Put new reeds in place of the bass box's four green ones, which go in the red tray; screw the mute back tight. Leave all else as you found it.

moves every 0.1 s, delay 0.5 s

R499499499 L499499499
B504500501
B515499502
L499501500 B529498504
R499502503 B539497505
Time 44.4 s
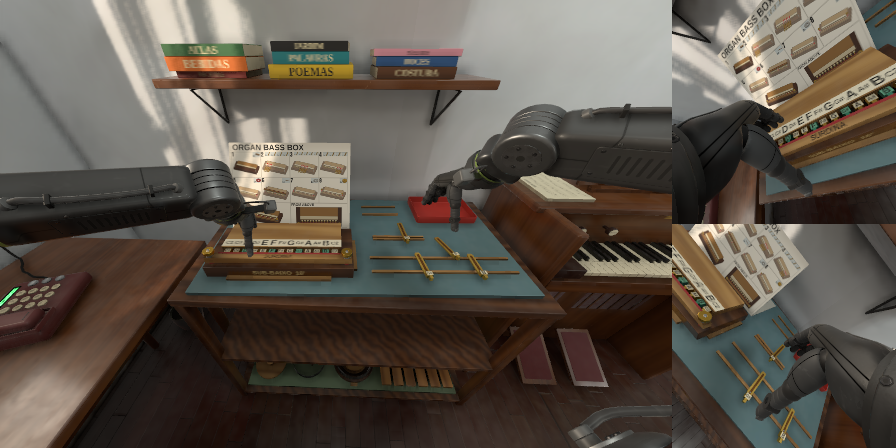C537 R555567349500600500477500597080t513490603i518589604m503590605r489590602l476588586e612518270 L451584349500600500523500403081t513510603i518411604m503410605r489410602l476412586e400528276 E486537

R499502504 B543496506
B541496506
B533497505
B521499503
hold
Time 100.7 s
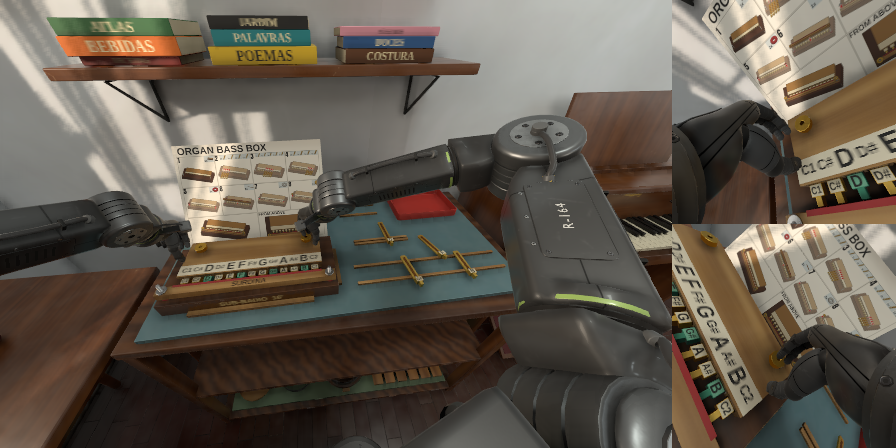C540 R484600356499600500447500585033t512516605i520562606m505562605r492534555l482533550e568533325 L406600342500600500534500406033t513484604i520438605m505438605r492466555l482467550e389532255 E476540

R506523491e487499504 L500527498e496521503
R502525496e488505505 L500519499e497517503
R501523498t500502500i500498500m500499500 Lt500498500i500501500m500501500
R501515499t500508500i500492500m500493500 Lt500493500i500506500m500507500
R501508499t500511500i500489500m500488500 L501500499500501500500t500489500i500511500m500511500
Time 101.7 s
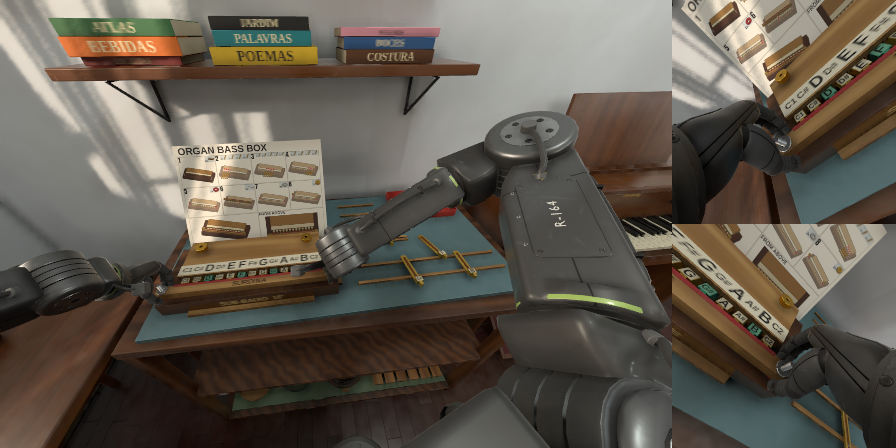C540 R496610337500600500486500599028t513519605i520559606m505560605r492534555l482533550e566532326 L402611324500600500515500401029t513481605i520440605m505440605r492466555l482467550e377543235 E476540

Rm499493498r500500498 Li499508498r500500498l501500498
Ri499490497r500500498l500500498 Lr500500498l500500498
Rr500500498l500500498 Lt502486496r500500498l500500498
Lr499500498l500500498
R501499499i498491497r500500498l500500498 L500498499
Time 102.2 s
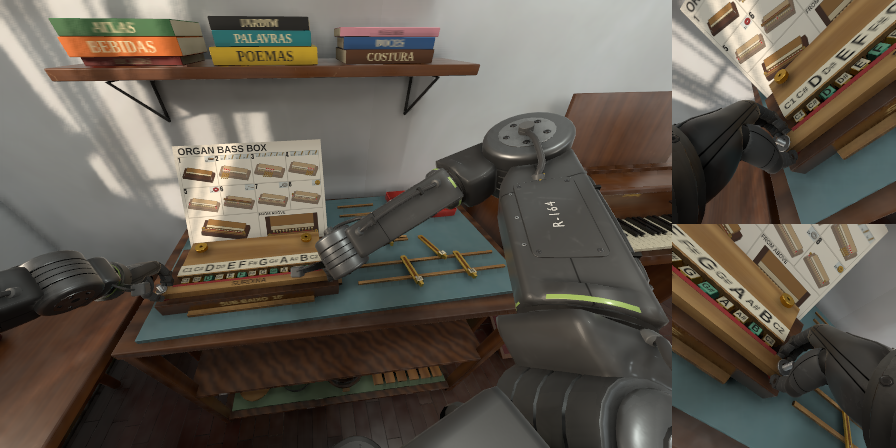C540 R496611337500600500486500599017t513525604i520555605m506555604r492534553l482533548e566533326 L402611324500600500514500401017t513474603i519444605m505444604r492466553l482467548e377543235 E476540

R501497499 L500496499r500499498l500499499
R501493499 L501493499
R501488499r500501499l500501499 L501488499
R501483499 L501483499
R501479499 L500479499r499499499l500499499
R500478499 L500478499
R500479500t501515495r499501499l500501500e504489495 L500479499
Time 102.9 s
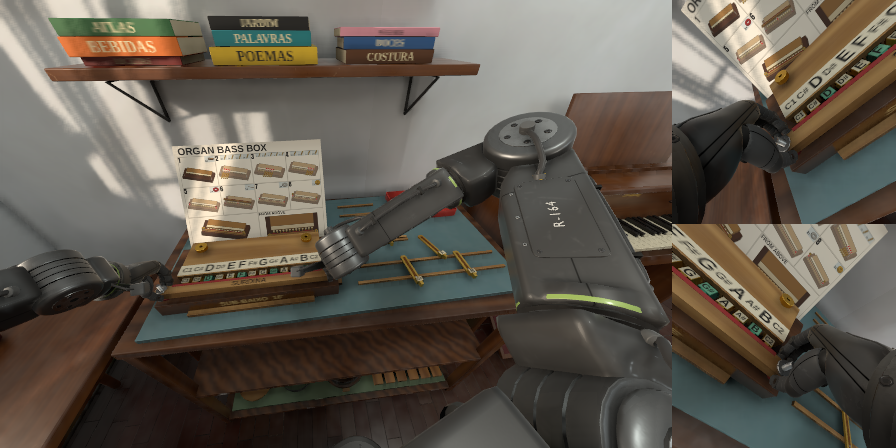C540 R496611337500600500486501599017t513525604i520555605m505555604r492533549l482533544e566533326 L402610324500600500514500401017t513474604i519444605m505444604r492466549l482466544e377543234 E476540

R501482500e503489495 L501482500
R501487501 L501486501
R500492505 L500491505
R499496513 L498496513
R497499522 L497500522
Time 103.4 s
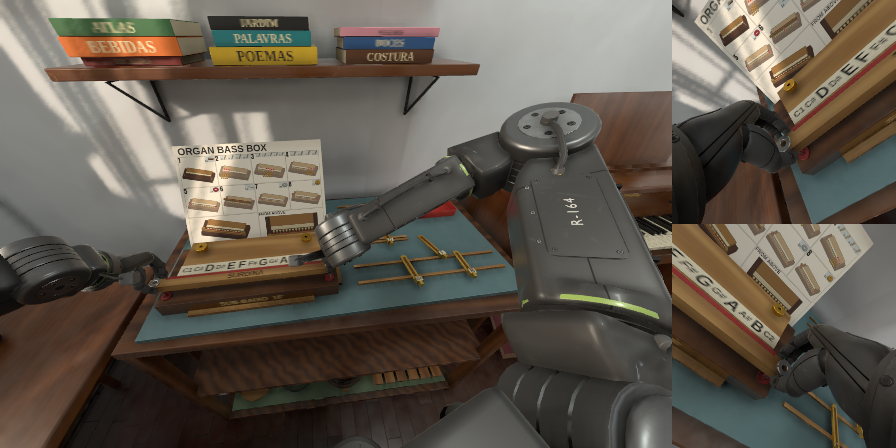C540 R496603337500600500486500599017t513525604i519555605m505555604r492534548l482534543e568530324 L402603324500600500514500401017t513474604i519444605m505444604r491465547l482465543e377540233 E476540

R496502531 L495502531
R496504537 L495504537
R496507538e493507505 L495506538501499501500e515503535
R496510534e491507505 L496510533e514505532
R497513525e491508505 L496513524e511507524
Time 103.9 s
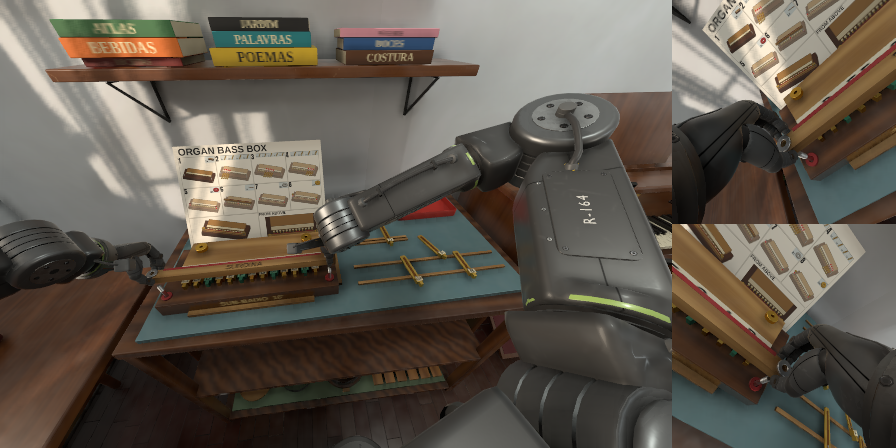C540 R495599340500600499486501599017t512525604i519555605m505555604r491535547l482535543e569527323 L402599327501600500514499401017t513474604i519444605m505444604r491465547l482465543e377538234 E476540

R499514515e493509505 L498514514
R500513507e495508504 L499512506
R501510502 L500509502t500486496r500499499
R501507499 L500506500
R501504499t500509498i500495499m500496499 L500504499t500492498i500505499m500505499
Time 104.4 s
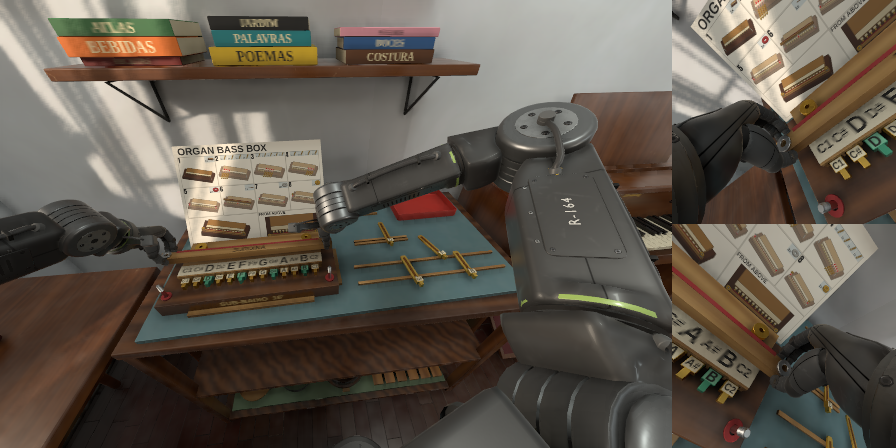C540 R493602355501600499486501599017t512525604i519555605m505555604r491535547l482535543e568529324 L400602342500600499515499401017t513474604i519444605m505444604r491465547l482465543e383539247 E476540

Rt500502500i500499500m500499500 Lt500499500i500501500m500501500r500501500
Rt500499500i500501500m500501500 L500501499500501500500t500501500i500499500m500499500
Rt500499500i500502500m500502500 Lt500501500i500498500m500498500
Rt500499500i500502500m500502500 L500499499500500500500t500501500i500498500m500498500
R500500499t500498500i500502500m500503500 Lt500502500i500497500m500497500
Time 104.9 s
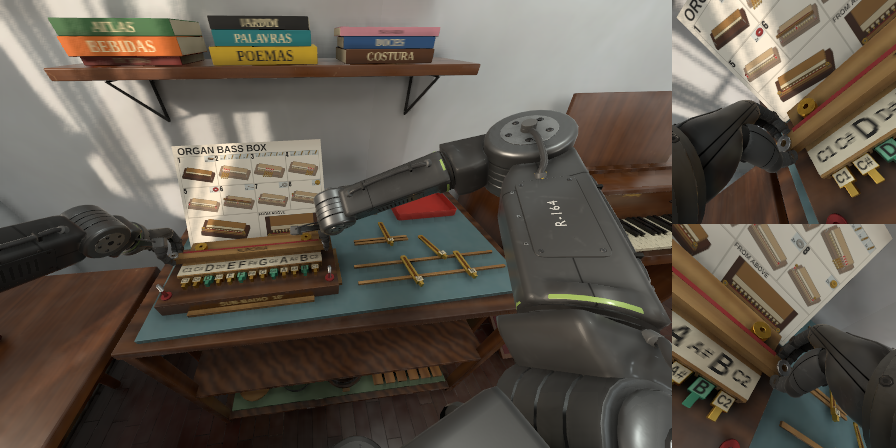C540 R493607358500600499486501599017t512525604i520555605m505555604r491535547l482535543e566532325 L399607345500600500515500401017t512474604i519444605m505444605r491464547l482465543e384542251 E476540

Rt500496500i500504500m500503500 Lt500503500
Rr500500501l500500501 Lt500504500r500500501l500500501
Rt500497500m500502500r500499503l500498502 Lt500504500i500499500m500499500r500500503
Rt500498500i500501500l501497503 Lt500503500i500499500m500499500r500501503l500502504
R500497499t500498500i500501500r500499505l500499503 L501496499t500502500r500501505l500501503
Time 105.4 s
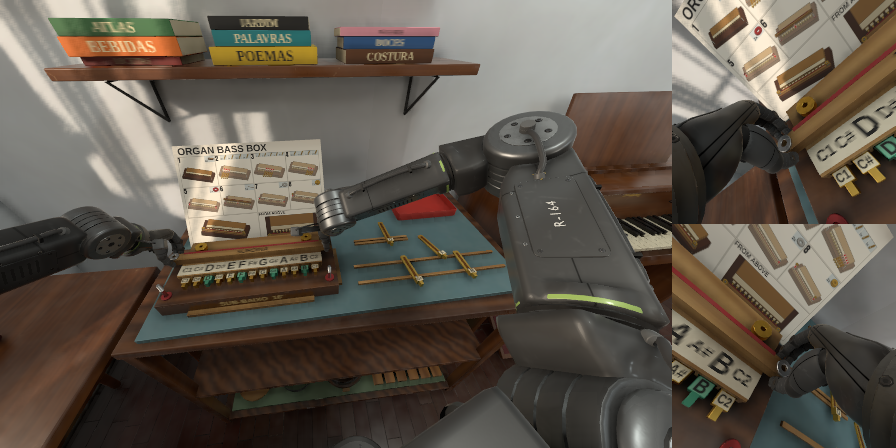C540 R493607358500600500486500599022t513523604i520557605m505557605r491535547l482535543e566533326 L399607345500600500514500401022t513477604i520442605m505442605r491465547l482465543e384542252 E476540

R501492499m500501500l500500502 L501487499t500502500i500499500l501502503
R501485499r500500504l500500502 L498478496500503500500r500500503l501501503
R501478499r500500502 L492472488500510500500
R500475499r500500502l501500501 L484473478500520500500r500500502
R500478499l501500501 L475477468500530500500l500500501
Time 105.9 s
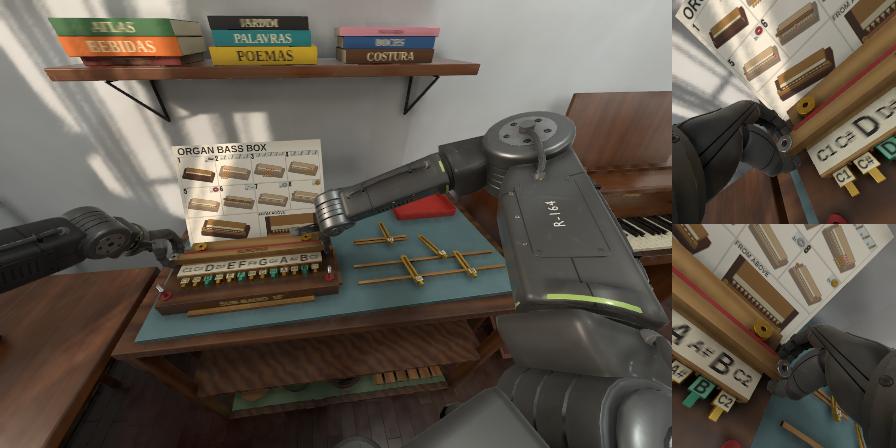C540 R493607358500600500486500599030t512518604i520561605m505561605r491534550l482533545e566533326 L399607345500600500514500401030t512481604i520439605m505439605r491466550l482466546e384542251 E476540

R500483499l500500501 L469482463500536500500
Rl500500502 L469486463500535499500
R500496499 L475488469500531499500
Re497497500 L482492476500523499500e496507489
L489494484500515500500
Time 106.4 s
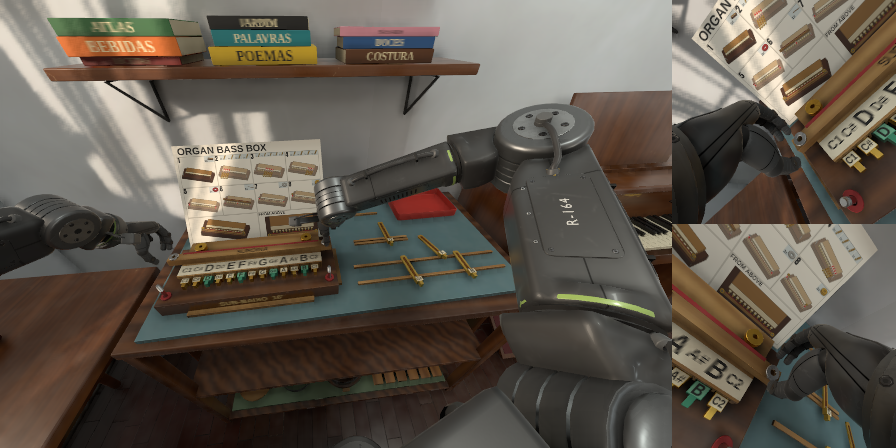C540 R493600358500600500486500599031t512517604i520562605m505562605r491534555l482533548e567530324 L395597340500600500499500400032t512483604i520439605m505439605r492466555l482468549e382540246 E476540

L494497491500508500500
hold
hold
hold
hold
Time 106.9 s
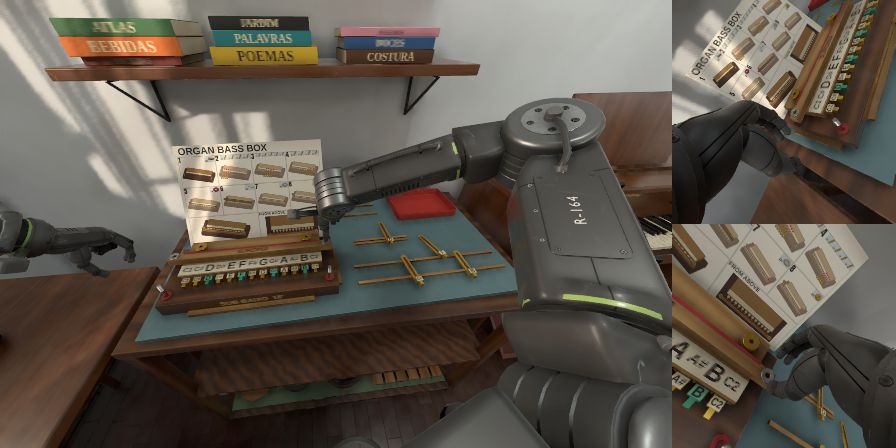C540 R493596358500600500486500599031t512517604i520562605m505562605r491534556l482533550e568528324 L384592327500600500455500411032t512483604i520438605m505439605r492466555l482468550e376546234 E476540

hold
hold
hold
hold
R501500500 L501499500
L502499500
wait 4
Rt500498501i499503501m500498499
